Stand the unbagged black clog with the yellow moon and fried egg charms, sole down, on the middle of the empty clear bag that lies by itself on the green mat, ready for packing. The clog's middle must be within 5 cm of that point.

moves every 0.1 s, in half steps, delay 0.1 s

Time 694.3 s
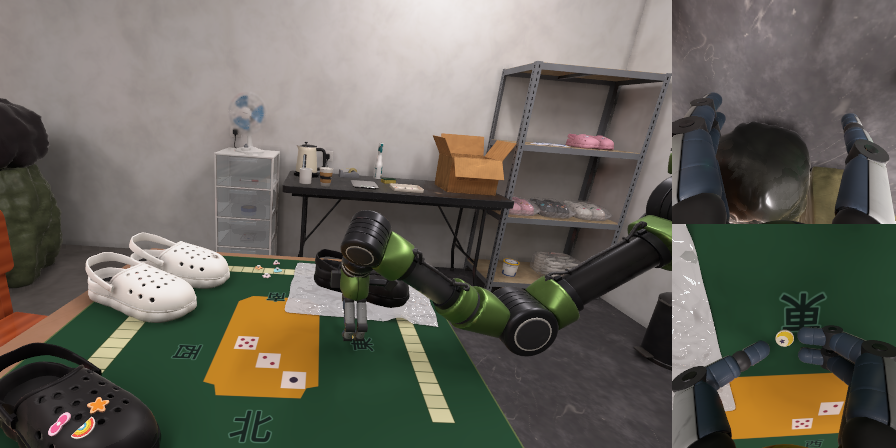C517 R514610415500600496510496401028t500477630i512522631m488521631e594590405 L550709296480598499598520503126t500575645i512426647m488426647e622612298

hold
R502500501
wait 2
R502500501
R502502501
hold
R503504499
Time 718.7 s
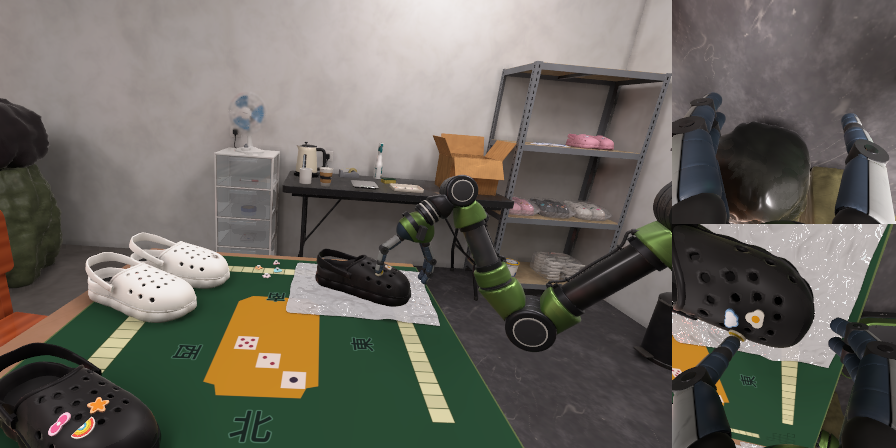C517 R547593457483599499598517512100t500441645i512558647m488558647e620609435 L550709296480598499598520503126t500575645i512426647m488426647e622612298

R502504501
R502504501498500499500
R502504501
R502504501
R502504501
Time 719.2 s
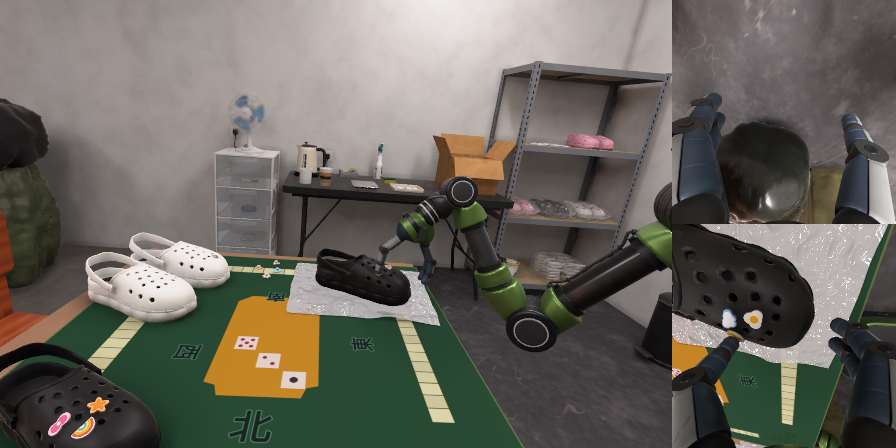C517 R547593457483598498598517512101t500440645i512558647m488558647e621609435 L550709296480598499598520503126t500575645i512426647m488426647e622612298

R502506501t500501501
hold
R504508501t500502501
Rt500503501
R504508501
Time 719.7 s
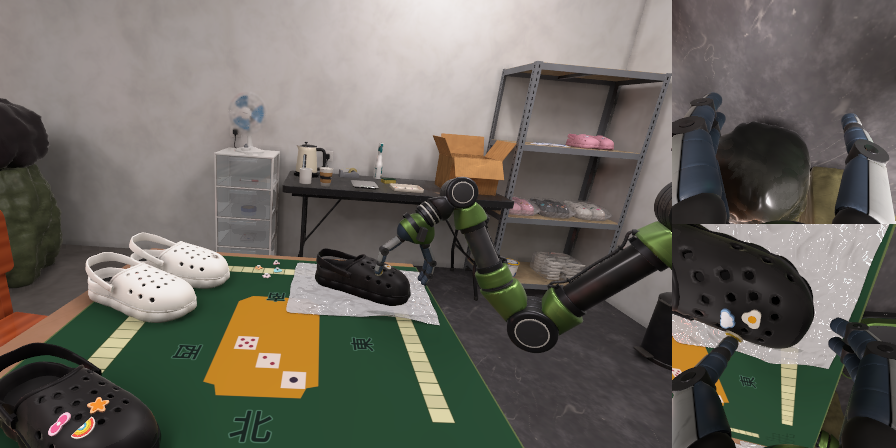C517 R547594457482598498598518512102t500439645i512558647m488558647e621610435 L550709296480598499598520503126t500575645i512426647m488426647e622612298

R502508501t500504501
R502510501
Rt500505501
Rt500505501
Rt500505501
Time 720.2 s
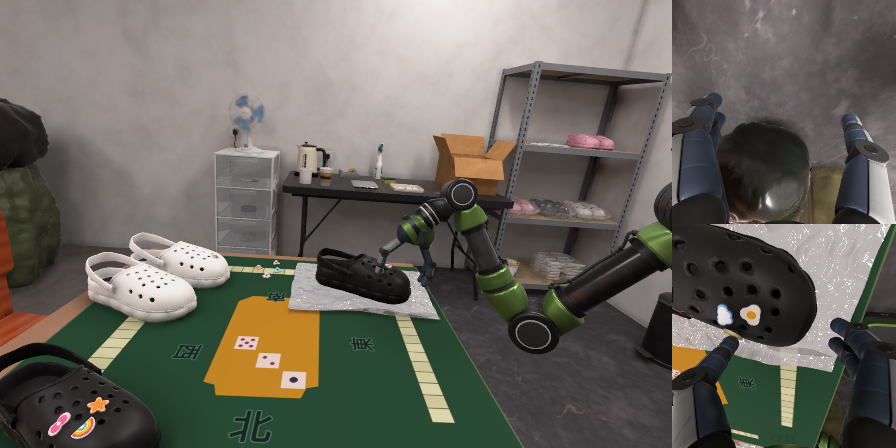C517 R547595458483598498598518512099t500442646i512558647m488558647e622610435 L550709296480598499598520503126t500575645i512426647m488426647e622612298

hold
hold
Rt500500499
hold
Rt500499500
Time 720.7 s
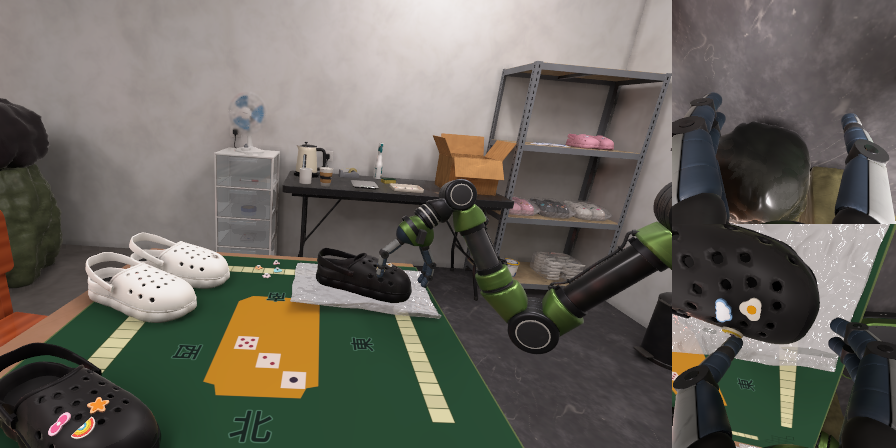C517 R547596458483599498598517512097t500444646i512558647m488558647e622610435 L550709296480598499598520503126t500575645i512426647m488426647e622612298

Rt500498500
Rt500498500
hold
Rt500499500
hold
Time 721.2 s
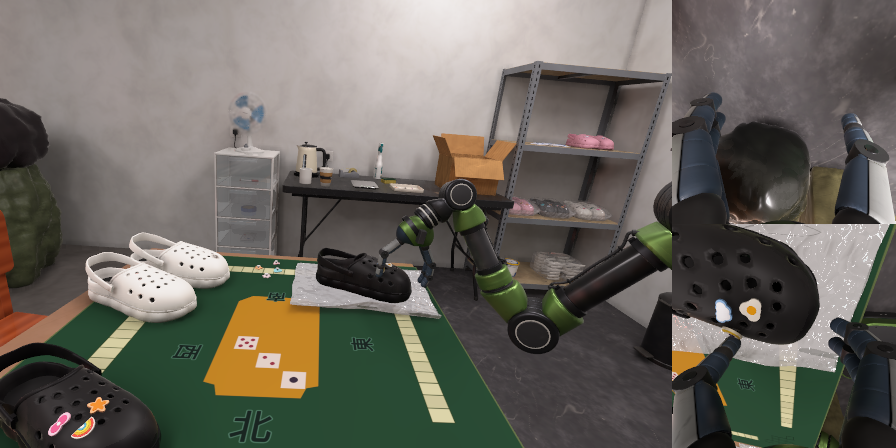C517 R547596458483599498598517512099t500442646i512558647m488558647e622610435 L550709296480598499598520503126t500575645i512426647m488426647e622612298

hold
hold
hold
hold
R501498496
R498496493
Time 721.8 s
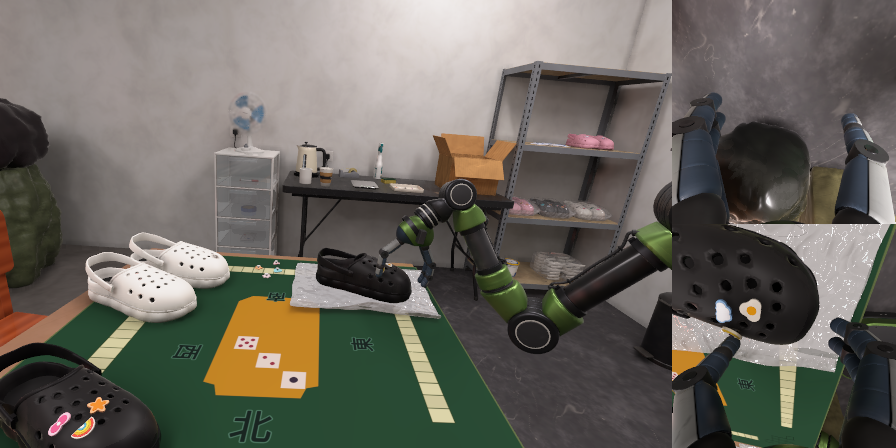C517 R547596458483599498598517512100t500441646i512558647m488558647e622610435 L550709296480598499598520503126t500575645i512426647m488426647e622612298

R498492489
R498482489
R499474491
R500462494
R501456496
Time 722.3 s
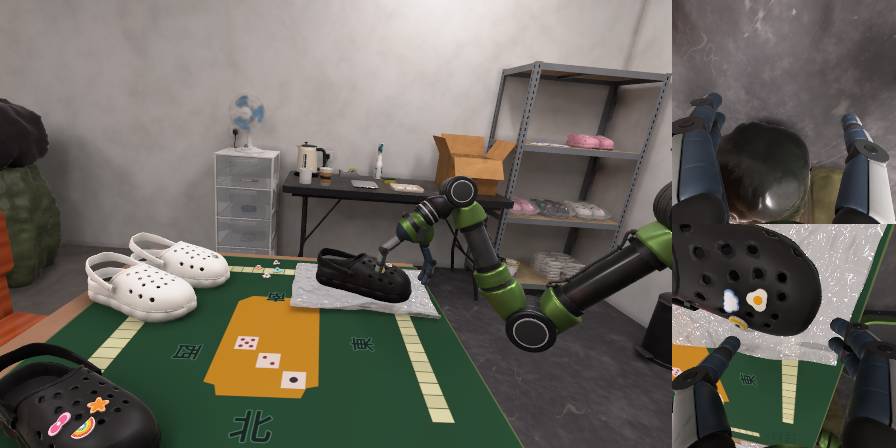C517 R546592456483599498598517512100t500441646i512558647m488558647e620609435 L550709296480598499598520503126t500575645i512426647m488426647e622612298

R503456499
R502466501
R502478501
hold
hold
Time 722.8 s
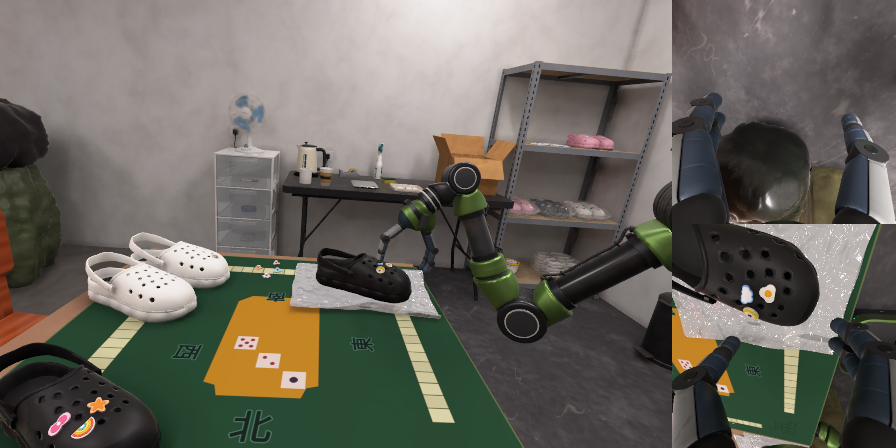C517 R546585456483599498598517512100t500441646i512558647m488558647e615605437 L550709296480598499598520503126t500575645i512426647m488426647e622612298

hold
R501494503501498503500t500504500i500496500m500496500
R498492506505494504500t500511500i500489500m500488500
R494490510510484506500t500511500i500488500
R492492514514476508500t500511498i500488498m500488498
R492492514518468509500t500511491i500488491m500489491
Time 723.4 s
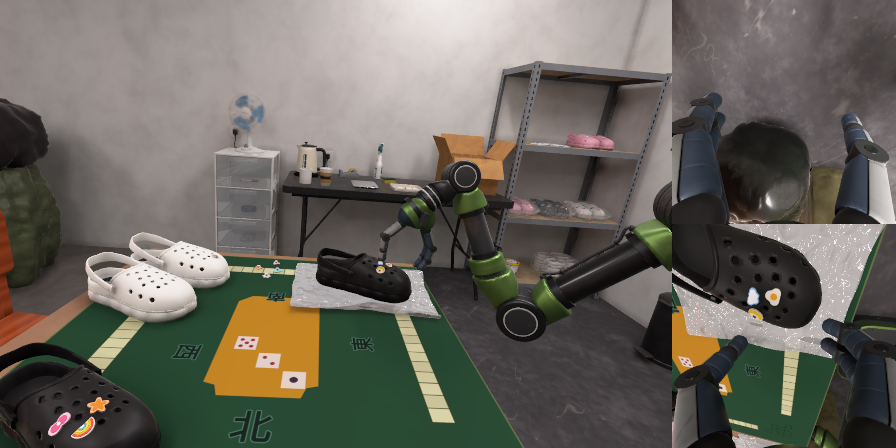C517 R545584457481598500597519518080t500451646i512548647m488548647e615605438 L550709296480598499598520503126t500575645i512426647m488426647e622612298

R493494512522464510500t500505499i500497500m500496500
R494496510523462513500t500514499i500491499m500490499
R495498509523462513500t500503498i500499499m500499499
R496498509523462513500t500511496i500491496m500491496
R496496509524462511500t500516493i500487495m500487495
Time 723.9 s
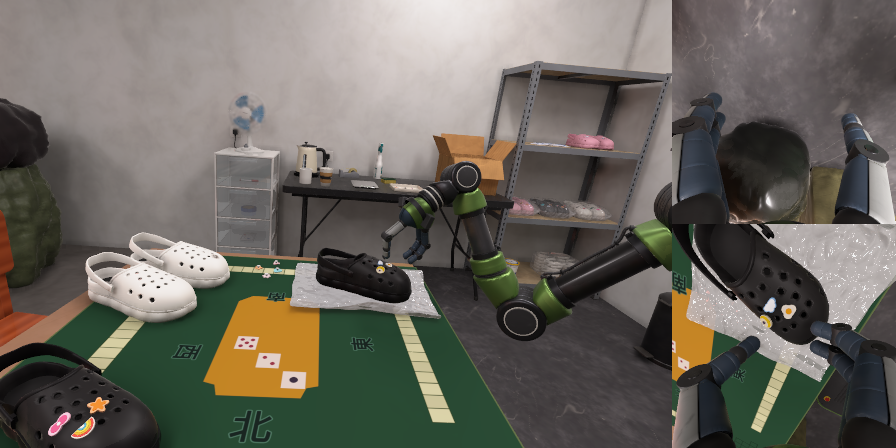C517 R543583460471595510586521547054t500465641i512536642m488536642e616605439 L550709296480598499598520503126t500575645i512426647m488426647e622612298

R496498509522462510500t500496497i500502497m500502497
R495498509522462510500t500497499i500502499m500502499
R495500509521462512500t500488501i500509501m500509501
R496500509523462513500t500493500i500505499m500505499
R496500511523462513500
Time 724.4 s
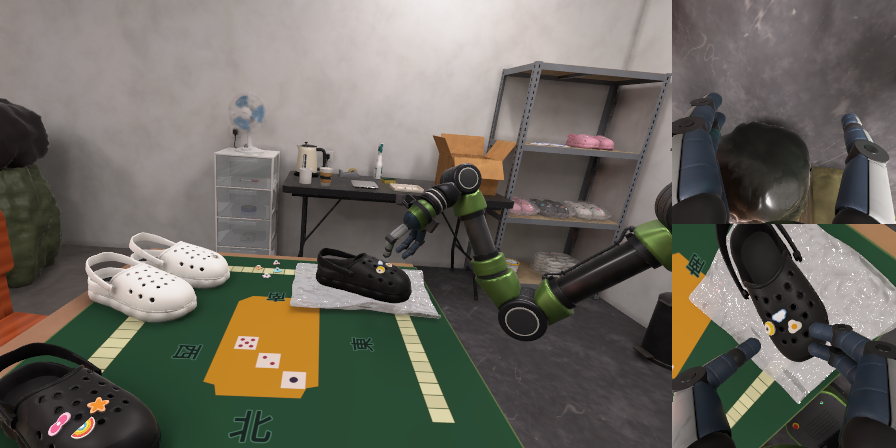C517 R542583463459590516566516573053t500465638i512535640m488535639e618606440 L550709296480598499598520503126t500575645i512426647m488426647e622612298

R496500511524462511500
R494500510522462510500
R493502512522464510500
R492504516519466512500
R491508518517470511500
